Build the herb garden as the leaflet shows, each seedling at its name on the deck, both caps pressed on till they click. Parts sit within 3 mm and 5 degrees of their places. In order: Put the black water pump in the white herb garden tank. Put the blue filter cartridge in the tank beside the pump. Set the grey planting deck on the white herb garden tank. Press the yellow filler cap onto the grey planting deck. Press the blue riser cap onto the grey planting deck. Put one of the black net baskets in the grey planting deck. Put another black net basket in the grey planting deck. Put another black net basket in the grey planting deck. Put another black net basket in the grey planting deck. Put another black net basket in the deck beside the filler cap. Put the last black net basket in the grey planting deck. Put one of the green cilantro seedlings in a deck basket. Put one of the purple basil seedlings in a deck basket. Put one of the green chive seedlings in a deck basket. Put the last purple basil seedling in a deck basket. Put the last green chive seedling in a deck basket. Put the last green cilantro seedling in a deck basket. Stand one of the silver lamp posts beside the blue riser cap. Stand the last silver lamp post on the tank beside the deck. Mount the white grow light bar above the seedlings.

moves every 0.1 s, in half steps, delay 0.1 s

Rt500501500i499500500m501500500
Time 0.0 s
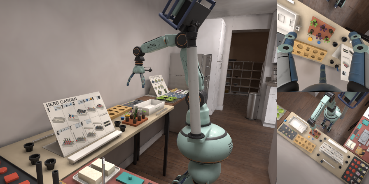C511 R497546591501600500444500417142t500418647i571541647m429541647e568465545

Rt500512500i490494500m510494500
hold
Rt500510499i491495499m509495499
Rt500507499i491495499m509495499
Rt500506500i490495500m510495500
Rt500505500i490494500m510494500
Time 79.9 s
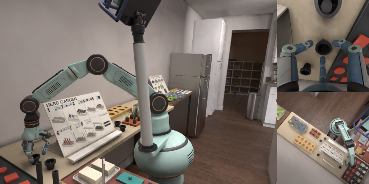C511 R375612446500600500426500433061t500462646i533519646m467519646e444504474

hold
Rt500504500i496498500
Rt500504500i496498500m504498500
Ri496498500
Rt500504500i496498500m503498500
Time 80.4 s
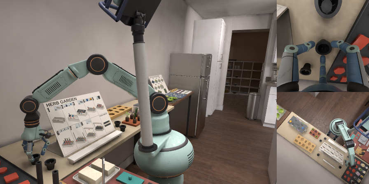C511 R375612445500600500426500433049t500468646i528516646m472516646e444504474

Rt500504500i496498500m503498500
Ri496498500m503498500
Rt500501500i497498499m502499500
Rt500504498i493496497m507496498
Rt500508497i489493495m511494496
Rt500509497i488493495m512493495
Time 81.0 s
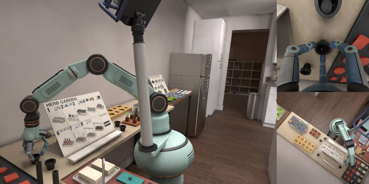C511 R375612445500600500426500433043t500471646i525514646m474515646e444504474

R500496500
R500490500i489494496
R500466502500502500500m511494496
R500432504500504500500
R503402510500506500500
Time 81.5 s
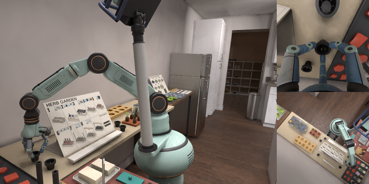C511 R375607446500600500425500433042t500471646i524514646m475514646e445503475

R508384521500506500500
R512374531500506500500
R515378541500506498500
R518382552502508498500
R523384560502508498500
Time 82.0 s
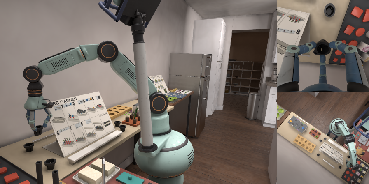C511 R378575454499600500421499438042t500471646i524514646m475514646e455488481

R529390568500508500500
R534398577500508498500
R540406583500508498500
R543416590500508498500
R549424596502508498500
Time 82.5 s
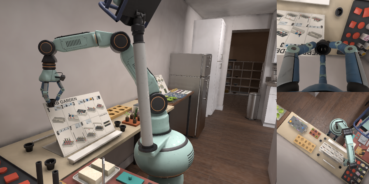C511 R387547474499600499417499444042t500471646i524514646m475514646e470475491

R554432600502508498500
R558444605502508500500
R560454607502508500500
R566464609502510498500
R570474610500510498500
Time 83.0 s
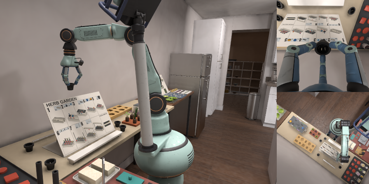C511 R403531502499600500413499451042t500471646i524514646m475514646e489467501

R572484610500510498500
R574492612502510498500
R574502610502508498500i490494496m510493496
R576508608502508498500
R576516608502510498500
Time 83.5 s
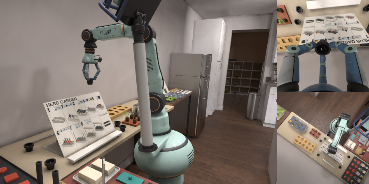C511 R423528531499600499409499459042t500471646i524514646m474514646e504463503

R578522608502510498500
R560518583504508498500
R529510540
hold
hold
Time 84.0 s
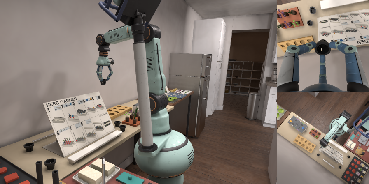C511 R438532551499600500406499465042t500471646i524514646m474514646e509462501

hold
R500500502
hold
R500500502
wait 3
R533514545500504500500
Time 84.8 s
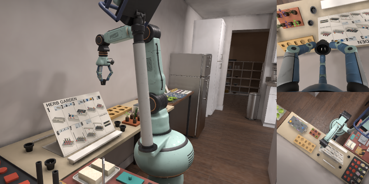C511 R437532551500600501406500465042t500471646i524514646m474514646e509462502

R565528587500508500500
R578534604500510500500
R576536602500510500500
R576540604502512498500
R576544604502512498500
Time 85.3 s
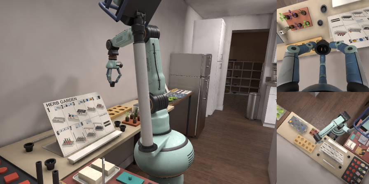C511 R453538571499600499404499471042t500471646i524514646m474514646e507463504

R574544604502510498500
R572544604502510498500t500509497i491493497m511493496
R570544602502512500500
R568546604502512500500
R570548606502512498500
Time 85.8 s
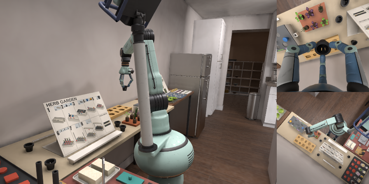C511 R472550599499600499402499481042t500471646i525514646m475514646e502466520

R568546606502512498500
R564546607502512498500
R562546607502510498500
R562548611502512500500
R558548611502512500500
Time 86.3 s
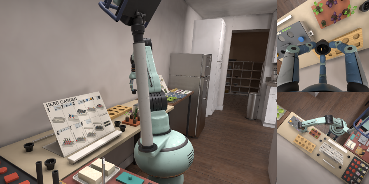C511 R491563628500600499400500492042t500471646i525513646m475514646e503478545

R554550610504512500500
R550554610504512500500
R542560606502514500500i490495496
R537566595502514498500
R523564566502510498500
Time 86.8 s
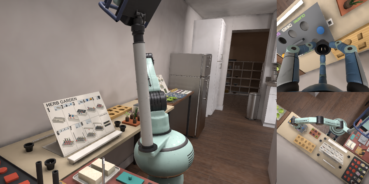C511 R505576657499600499400499504042t500471646i525514646m475514646e509502572

R511558535502508500500
R503534514
hold
hold
Rm510492496
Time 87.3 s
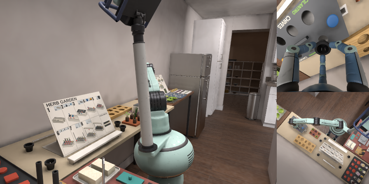C511 R508588667500600500400500510042t500471646i524514646m475514646e512518581

hold
hold
R500524498502500500500
R500550496
R498558496502500500500
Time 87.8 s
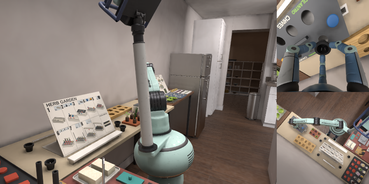C511 R508590667500600501400500510042t500471646i524514646m474514646e511517580

R498552498
R500530500
hold
hold
hold
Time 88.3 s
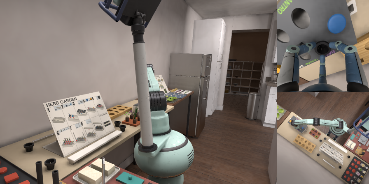C511 R508600666500600501400500510042t500471646i524514646m474514646e511518581

hold
Ri492494497m511493495
R500500498
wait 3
Rt500505499i495497499m505496498
Rt500501500i499500500m500500501
Rt500498500i502501500m498501500
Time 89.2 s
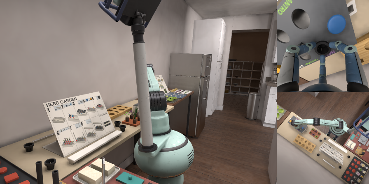C511 R508600666500600501400500510042t500471646i525514646m474514646e511518581

Rt500496500i504502500m497502500
Rt500496500i504502500m497502500
Rm498501500
Ri503502500
hold
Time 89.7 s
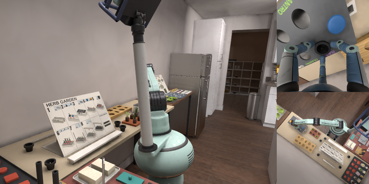C511 R508600666500600501400500509052t500466646i528516646m470516646e511518581

Ri502501500
hold
hold
Rt500499499
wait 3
R500486500t500498501i504503501m498502500
R498468496i505503501m497502500
R488446475t500498501i503502500
